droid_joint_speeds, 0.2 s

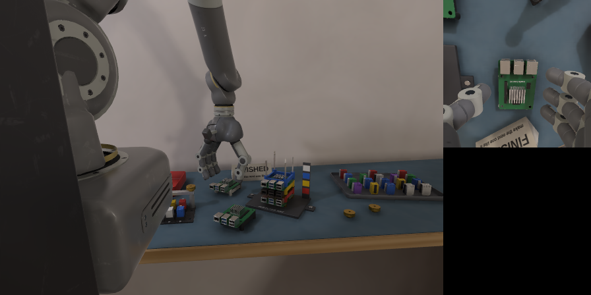R joints 25 32 5 114 -11 39 -89, 523 -162 65, 1 3 -100, 51 86 4, 74, tips 0 -50 176, 30 47 178, 0 47 178, -30 47 178. Torso joints 757. Base. Camera -194 -197 310, 97 5 -23, 5 -100 -4

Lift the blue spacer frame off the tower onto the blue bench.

[0.10, -0.46, 0.01, 0.00, -0.15, 0.53, -0.23, 0.50, 0.000, 0.000, 0.000, 0.000, 0.000, 0.000, 0.000, 0.000, 0.000, 0.000, 0.000, 0.000, 0.000, 0.000, 0.000, 0.00]
